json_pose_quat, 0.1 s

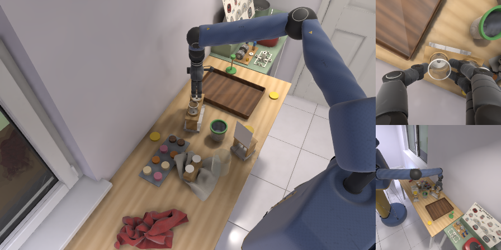R 913 -178 179, -4 0 -100, -80 59 3, 41, tips 0 -32 176, 15 32 178, -15 31 178. Base. Camera 27 481 1294, 51 -34 -79, -56 -83 0
{"arm": {"position": [0.913, -0.178, 0.179], "rotation": [0.016, 0.451, -0.892, -0.009], "gripper": 0.041, "thumb": [0.000, -0.032, 0.176], "index": [0.015, 0.032, 0.178], "middle": [-0.015, 0.031, 0.178]}, "base": [0.000, 0.000, 0.000]}

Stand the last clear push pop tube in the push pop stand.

{"arm": {"position": [0.913, -0.178, 0.171], "gripper": 0.026, "thumb": [0.000, -0.020, 0.173], "index": [0.015, 0.022, 0.176], "middle": [-0.015, 0.022, 0.176]}}
